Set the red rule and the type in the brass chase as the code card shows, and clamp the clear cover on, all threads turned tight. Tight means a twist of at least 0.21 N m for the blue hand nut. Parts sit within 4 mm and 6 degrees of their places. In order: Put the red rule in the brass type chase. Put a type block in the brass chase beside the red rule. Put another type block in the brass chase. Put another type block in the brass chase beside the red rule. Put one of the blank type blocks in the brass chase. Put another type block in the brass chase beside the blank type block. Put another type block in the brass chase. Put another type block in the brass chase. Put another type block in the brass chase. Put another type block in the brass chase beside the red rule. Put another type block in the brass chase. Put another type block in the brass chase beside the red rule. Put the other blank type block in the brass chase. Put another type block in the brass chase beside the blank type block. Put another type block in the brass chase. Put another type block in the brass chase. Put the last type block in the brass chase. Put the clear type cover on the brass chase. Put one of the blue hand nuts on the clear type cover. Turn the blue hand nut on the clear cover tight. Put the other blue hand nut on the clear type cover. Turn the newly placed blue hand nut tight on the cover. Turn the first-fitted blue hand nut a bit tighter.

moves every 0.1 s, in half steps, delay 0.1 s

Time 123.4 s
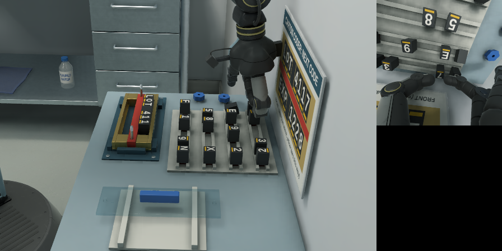C531 R542630485515599502486500599018t500479658i530624657m500520661r470622659e435499471

R499508501
hold
hold
hold
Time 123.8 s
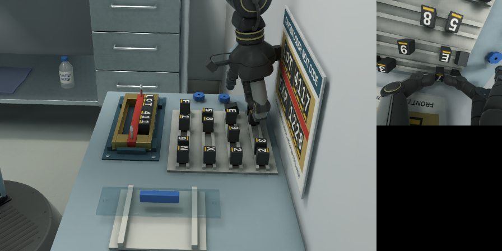C531 R542632485515599502486500599017t500479658i530624657m500519660r470622659e436500471

R500502500t500502500m500498500r500502498
R500504500t500505500m500495500
hold
R500504500t500505500m500495500r500503497
R500504500t500501499m500498499r500503497
